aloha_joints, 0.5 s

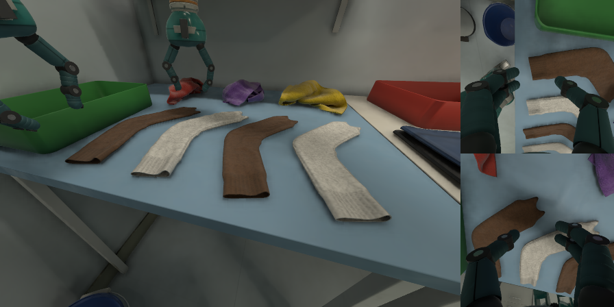R joints 107 34 -73 52 -90 87 -36, 644 -85 85, 0 4 -100, -23 -97 -4, 56, tips 0 -37 146, 12 36 147, -12 36 147. L joints 93 60 -61 109 -95 93 38, 490 149 96, 5 -2 -100, 86 -51 5, 56, tips 0 37 145, 12 -36 147, -12 -36 147. Torso joints 410. Base. Head -20 35. Camera 182 -30 176, 77 -28 -58, -34 -94 0
[1.621, 1.043, -1.059, 1.895, -1.657, 1.617, 0.659, 0.44, 0.000, 0.037, 0.145, 0.012, -0.036, 0.147, -0.012, -0.036, 0.147, 1.871, 0.595, -1.269, 0.914, -1.568, 1.526, -0.624, 0.44, 0.000, -0.037, 0.146, 0.012, 0.036, 0.147, -0.012, 0.036, 0.147, 0.410, 0.000, 0.000, 0.000, -0.349, 0.619]

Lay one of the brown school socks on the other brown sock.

[1.590, 1.014, -1.074, 1.900, -1.714, 1.580, 0.787, 0.44, 0.000, 0.037, 0.146, 0.012, -0.036, 0.146, -0.012, -0.036, 0.146, 1.866, 0.523, -1.270, 0.766, -1.566, 1.502, -1.060, 0.44, 0.000, -0.037, 0.146, 0.012, 0.036, 0.147, -0.012, 0.036, 0.147, 0.410, 0.000, 0.000, 0.000, -0.348, 0.619]
